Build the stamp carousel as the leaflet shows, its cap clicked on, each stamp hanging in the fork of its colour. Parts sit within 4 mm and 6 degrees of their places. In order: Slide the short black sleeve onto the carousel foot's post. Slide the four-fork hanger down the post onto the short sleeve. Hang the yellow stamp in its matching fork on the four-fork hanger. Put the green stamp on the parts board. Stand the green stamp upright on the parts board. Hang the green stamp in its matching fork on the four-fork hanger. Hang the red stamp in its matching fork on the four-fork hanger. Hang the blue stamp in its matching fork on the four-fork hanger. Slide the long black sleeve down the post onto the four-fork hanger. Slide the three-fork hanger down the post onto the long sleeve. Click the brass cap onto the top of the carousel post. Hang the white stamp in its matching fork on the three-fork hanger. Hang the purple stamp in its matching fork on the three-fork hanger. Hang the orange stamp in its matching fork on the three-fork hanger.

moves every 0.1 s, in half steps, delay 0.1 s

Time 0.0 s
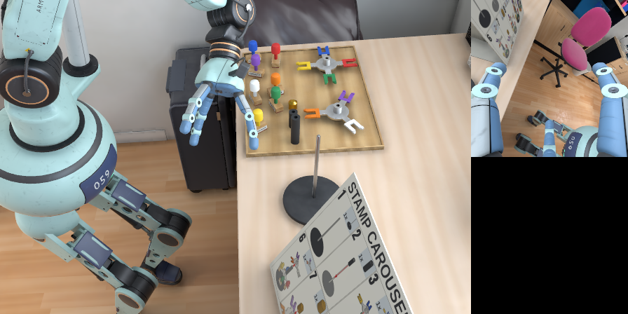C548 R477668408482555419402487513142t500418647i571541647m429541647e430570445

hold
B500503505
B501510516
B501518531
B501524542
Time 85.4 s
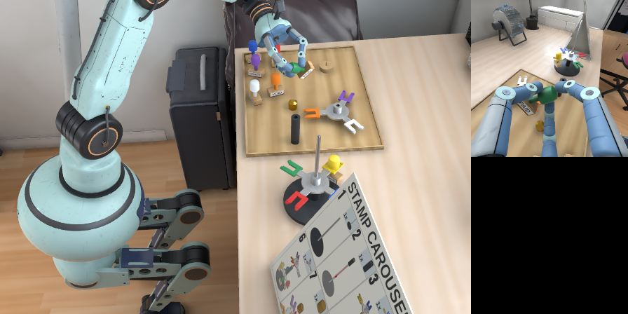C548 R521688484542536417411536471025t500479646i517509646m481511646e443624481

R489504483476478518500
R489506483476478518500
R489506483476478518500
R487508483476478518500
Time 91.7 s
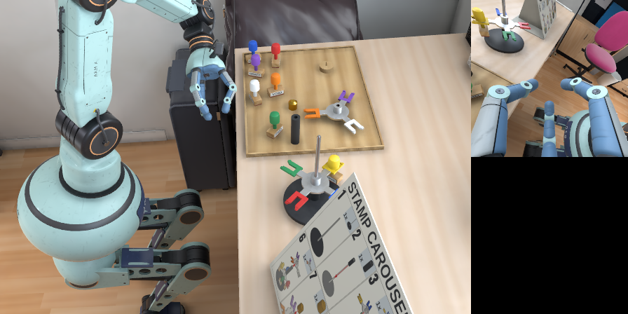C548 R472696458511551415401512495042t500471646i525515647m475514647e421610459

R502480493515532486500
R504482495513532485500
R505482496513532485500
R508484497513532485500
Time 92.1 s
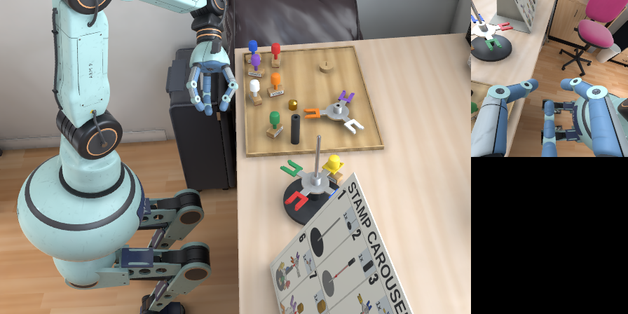C548 R472692457498559419404520517042t500471646i525515647m475514647e420610457

R509484495513532485500
R509484495512534483500
R510484497511534484500
R510484497512534486500
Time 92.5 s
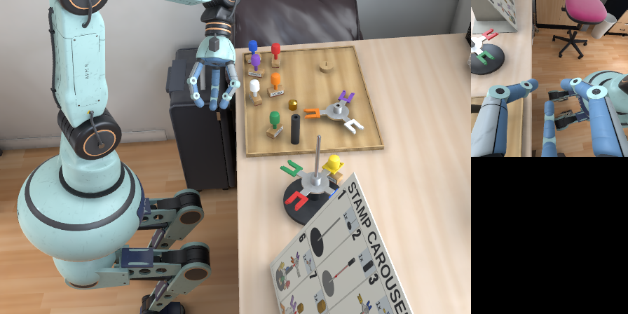C548 R474688456485569429416529546042t500471646i525515647m475514647e418609456

R512486499512532486500
R513488497511532484500
R513488497511532484500
R514488499511534484500
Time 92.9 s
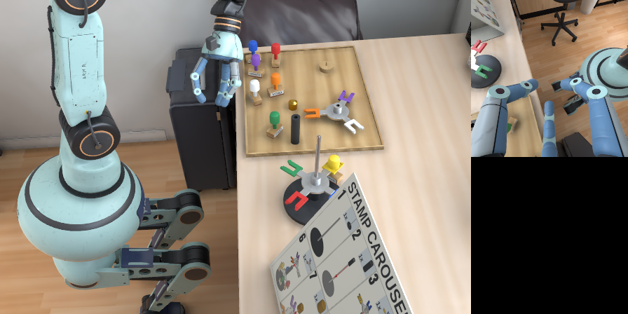C548 R476686456477577440434533567042t500471646i525515647m475514647e418609456

R514490499509534485500
R514492499509534485500
R513490500509534485500
R513490500509534485500
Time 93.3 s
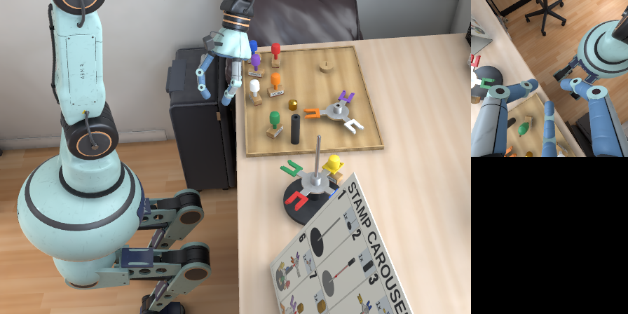C548 R479683456472584453457533584042t500471646i525515647m475514647e418609456

R516492501509534485500
R516494501509534485500
R514496499510534487500
R514496499509534488500
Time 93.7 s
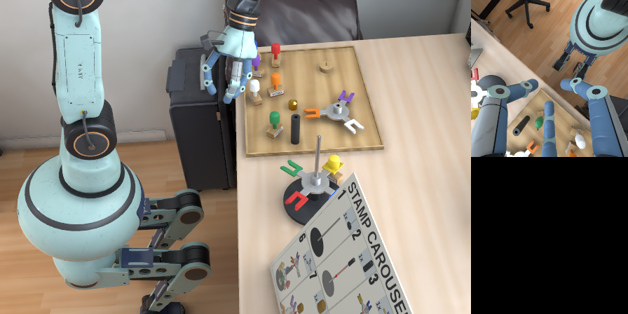C548 R482682457471590466484530594042t500471646i525515647m475514647e418609457

R516496501507536487500
R514498502507536487500
R513498500509534485500
R514498502510534487500
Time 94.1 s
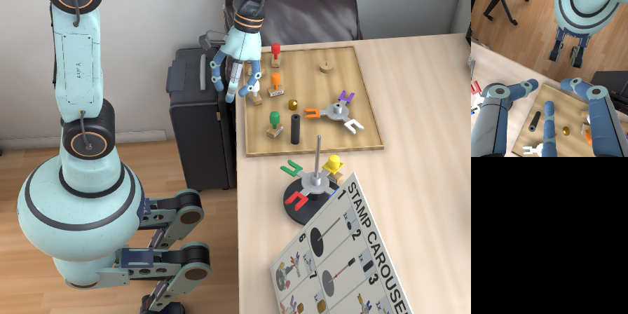C548 R485682457473594480512524596042t500471646i525515647m475514647e417609457

R514500502509536488500
R514502502507536489500
R514502502509536488500
R511504501509536488500
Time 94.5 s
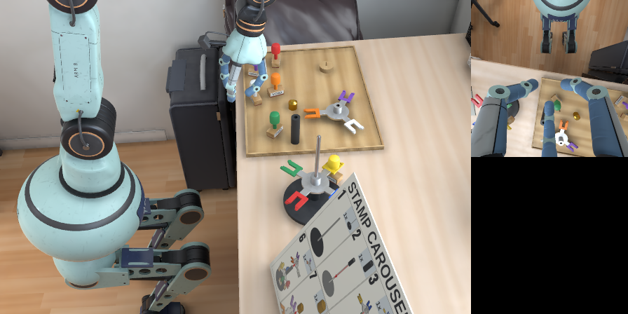C548 R488682458478597493539516591042t500471646i525515647m475514647e416609457

R511504501509534488500
R512506503509536488500
R512506503510536490500
R511506504510536490500
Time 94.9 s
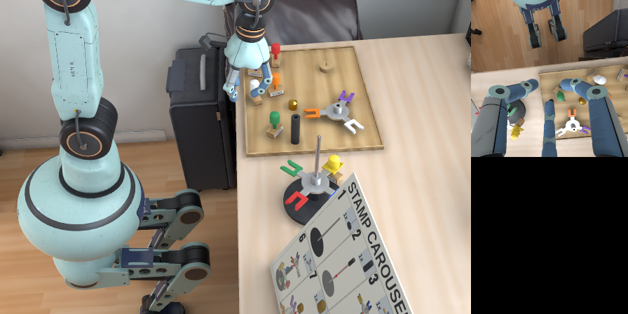C548 R491683459485599503560507580042t500471646i525515647m475514647e415609457

R510508503510536490500
R510510503510536490500
R511510504510536490500
R511510504510536490500
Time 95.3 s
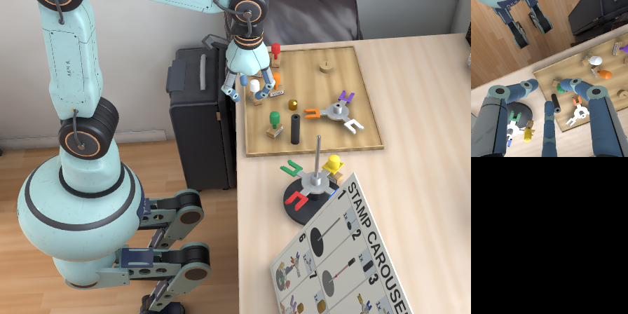C548 R493684460494599514579496561042t500471646i525515647m475514647e412608458

R511512504510534490500
R511514504511536491500
R511514504511536491500
R511514504513536490500
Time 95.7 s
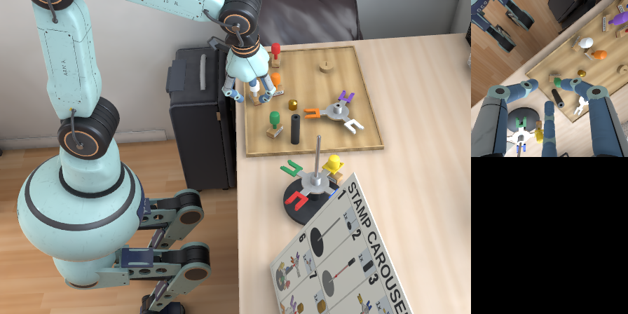C548 R497687461508597522593485533042t500471646i525515647m475514647e408608459

R509514505513536490500
R509516505511534491500
R511516504511534491500
R511518504514536492500
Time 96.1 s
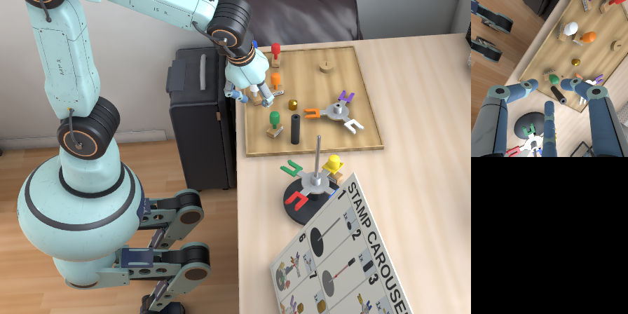C548 R499691462520594527597477507042t500471646i525515647m475514647e404607460

R511518504514536492500
R512518506514534492500
R512520506514534492500
R515520506515534491500
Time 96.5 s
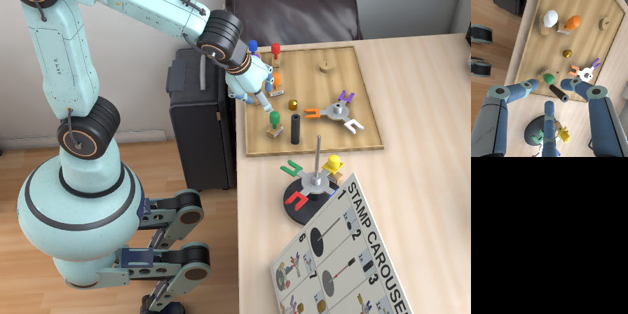C548 R502694464534589530593472478042t500471646i525515647m475514647e401607460

R515520506515534491500
R515518506514534492500
R514516505514530492500
R511514504511522494500
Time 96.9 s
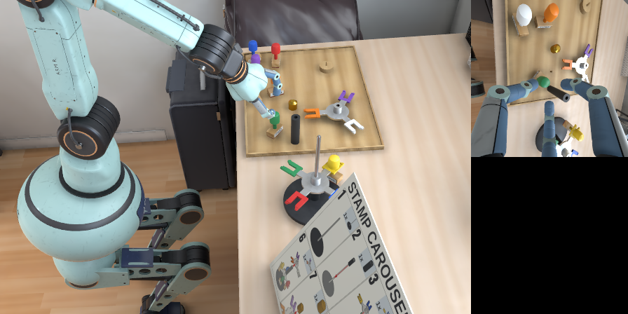C548 R506698465547583529583470453042t500471646i525515647m475514647e400607460

R506510501508514497500
R504504499
hold
hold
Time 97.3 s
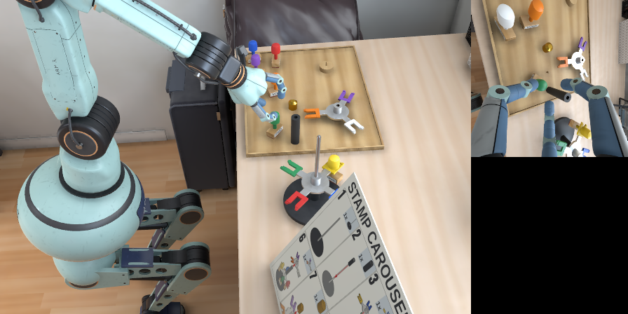C548 R507700465551581529578471444042t500471646i525515647m475514647e401607460

hold
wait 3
R498512501
R500524503499502498500
R502536503
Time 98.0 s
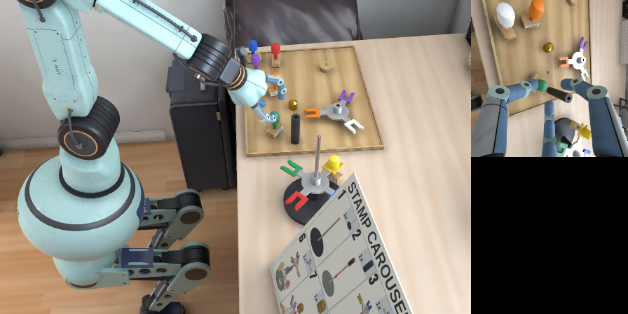C548 R507702465551581529578471444042t500471646i525515647m475514647e401607460

R504544502
R505540504
R506528505
R502514503
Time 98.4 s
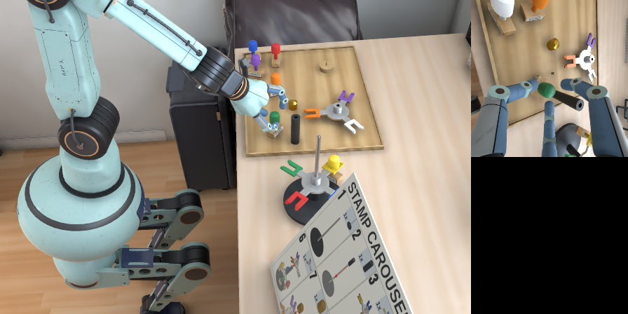C548 R509710466552581528577470444042t500471646i525515647m475514647e408608459

R500506500
hold
Rt500505500i495497500m506497500
hold
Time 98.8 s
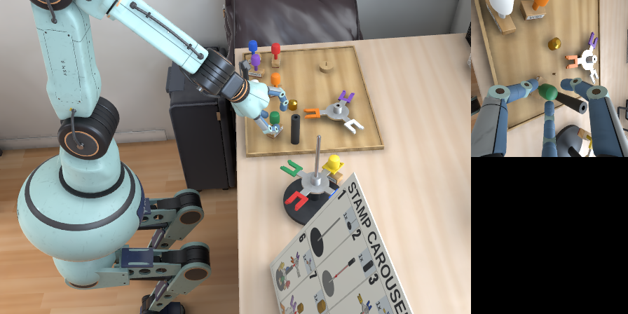C548 R509711466552581528577470444040t500472646i524514647m476514647e408608458

Rt500505500i495497500m506497499
Rt500505500i495497500m506497499
Rt500505500i495497500m505497500
Rt500505500i495497500m504498500
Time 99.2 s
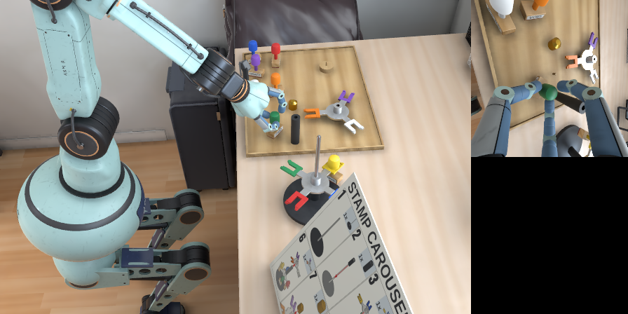C548 R509711466552581528577470444026t500478647i518511647m483510647e408608458

Rt500501500i499499500m501499500
Rt500503498i495497497m505497497
Rt500507497i490494495m509494495
Rt500509496i488493494m512493494
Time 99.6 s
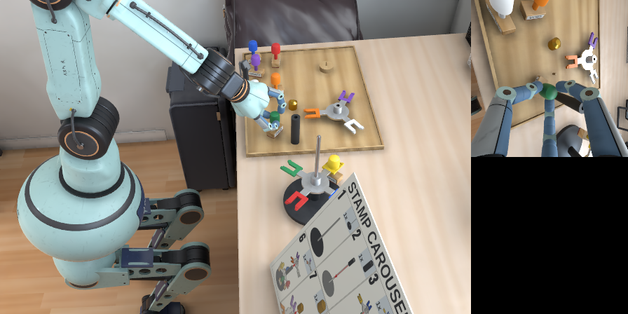C548 R509711466552581528577470444023t500479646i517510647m484509646e408608458

hold
Rm511494495
Rm510494495
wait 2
R501486502
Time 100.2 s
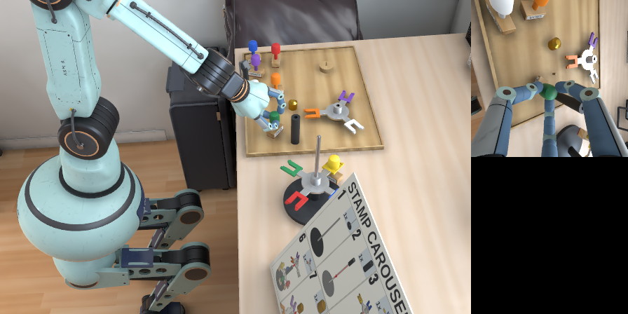C548 R509711466552581528577470444022t500480646i517510647m484509646e408608458

R503468500
R506444501
R512424503
R525414503
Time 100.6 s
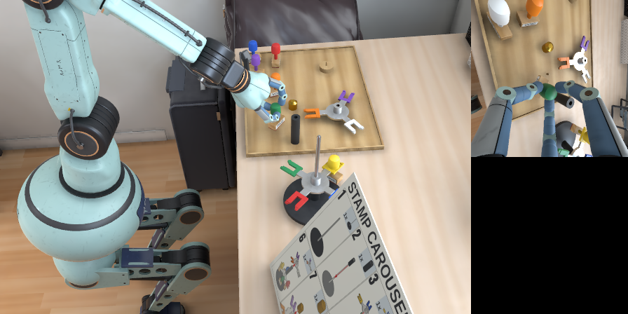C548 R510700467552581528577470444022t500480646i516509646m484509646e402607459

R538412501
R548428490500502503500
R553446477
R548464458500502500500
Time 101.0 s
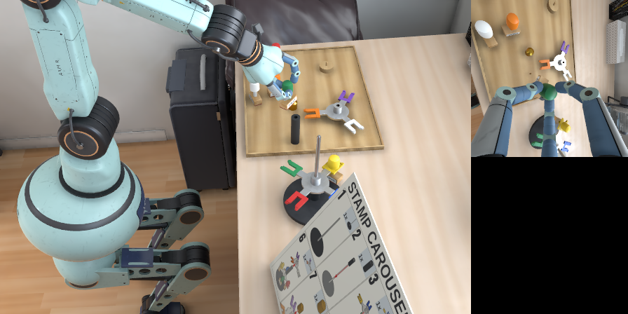C548 R519684464551582527577471443022t500480646i516509646m484509646e405607459

R537484441500504500500
R519504430500504500500
R501520426500504500500
R478538436498506501500
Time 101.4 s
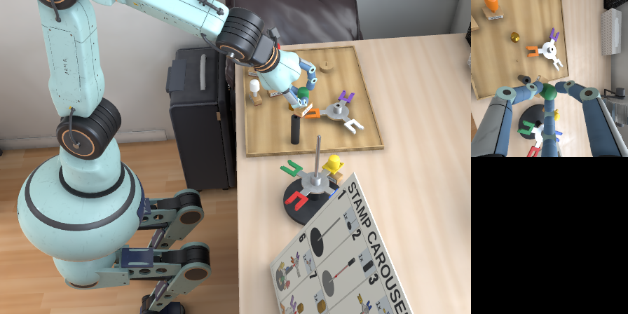C548 R524684450551582526576472441022t500480646i516509646m484509646e413608460

R460552452
R448564462498504501500
R445568464498506501500
R451556457498506501500i491494495
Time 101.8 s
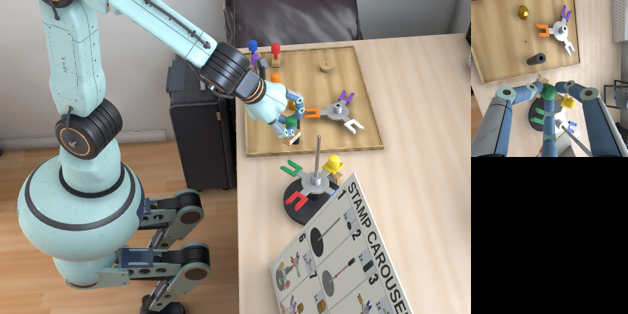C548 R514697441552582524574472439022t500480646i516509646m484509646e412608461

R460542448
R474528450498502501500
R487514464
R495504481
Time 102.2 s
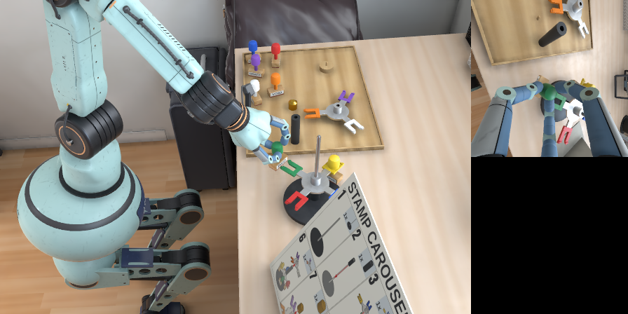C548 R508704431552583522573471438022t500479646i516509646m484509646e414609461

hold
hold
hold
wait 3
R508502494501500504500
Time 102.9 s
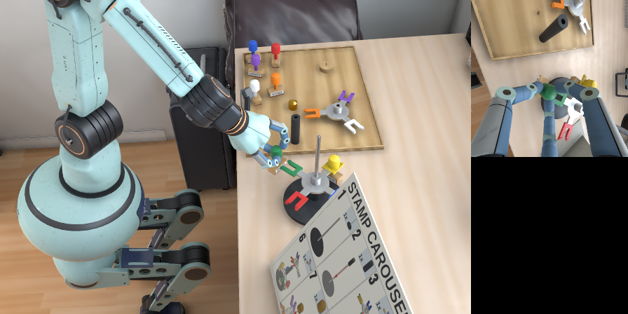C548 R508704430551583522573472437022t500479646i516509646m484509646e415609461

R516502485501500507500
R524502479
R524502476501500504500
R526502475
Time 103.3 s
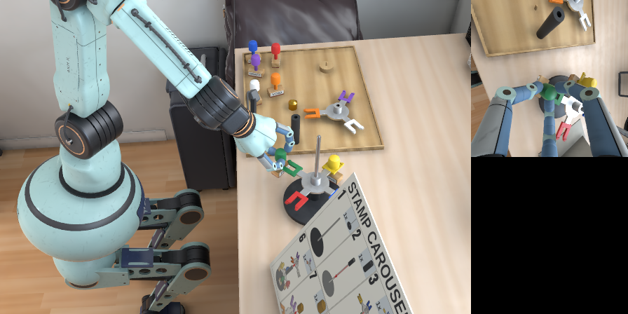C548 R511704426548585522574474437022t500479646i516509646m484509646e421610457

R526502478
R518506484
R510508490t500509496i491495496m510493494
hold
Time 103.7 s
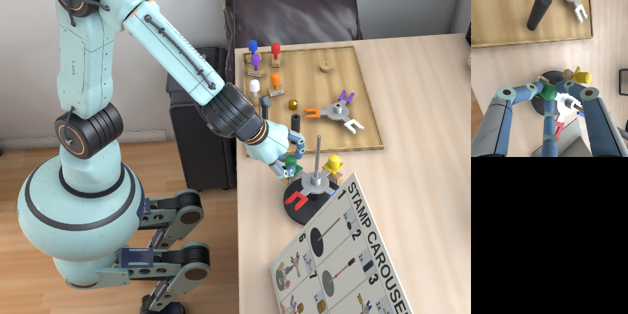C548 R516705422547585523574476437022t500480646i516509646m484509646e425611454

R502500499
hold
hold
R501500502500506500500
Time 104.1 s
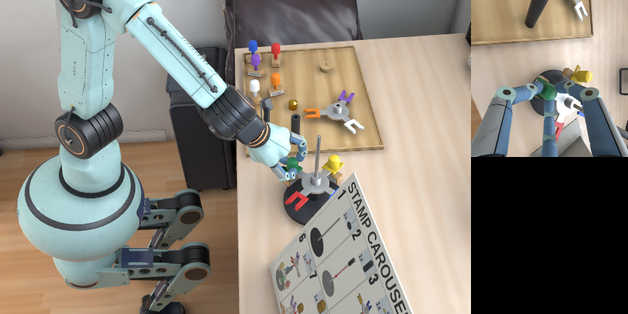C548 R516705422548585523574475437022t500480646i516509646m484509646e425611454

R504500505500512500500
R507500509500520500500
R510500513500528500500
R514500515498534501500
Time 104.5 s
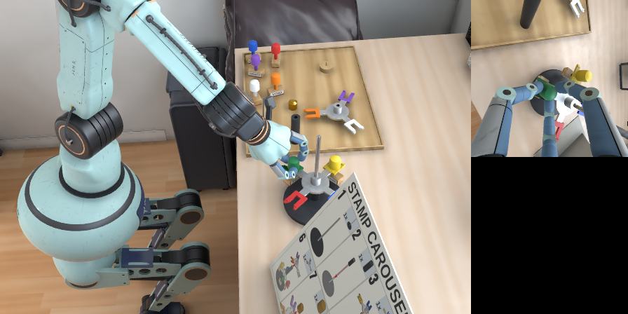C548 R517705423550585517566475429022t500480646i516509646m484509646e423610456

R515500513498536501500i492494496m510493495
R515502513500536500500
R517502512500536500500
R519500511500536500500
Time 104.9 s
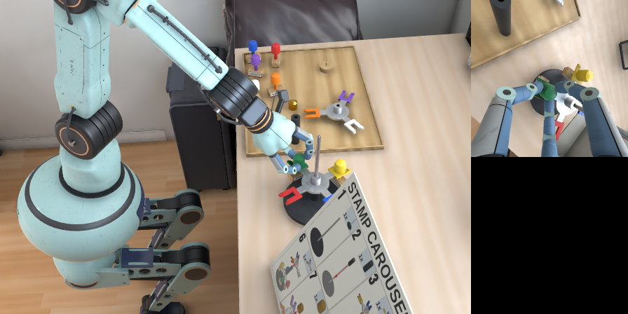C548 R521706425552585503545475414022t500480646i516509646m484509646e420610457

R520500510500538500500
R519500508500538500500
R521500507500538500500
R521500504500538500500
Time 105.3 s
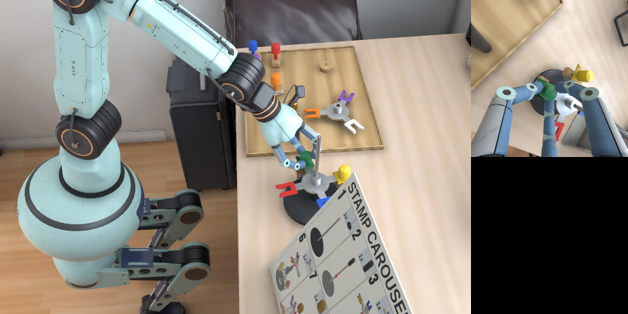C548 R525705427551585489520475405022t500480646i516509646m484509646e421610457

R520500503500538500500
R520502503500538500500
R521500501500538500500
R523500497500538500500
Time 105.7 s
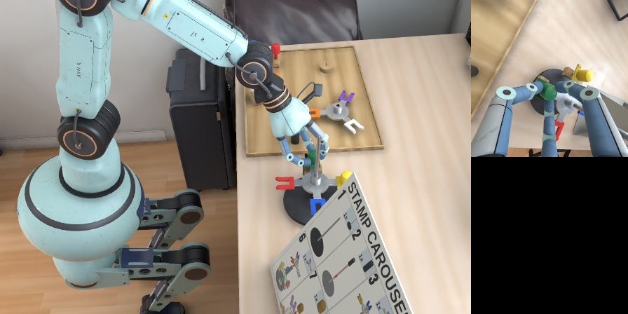C548 R529705428546585475494475403022t500480646i516509646m484509646e426611456

R522500496500538500500
R521500494499536498500
R521500494499536498500
R519502495500538500500
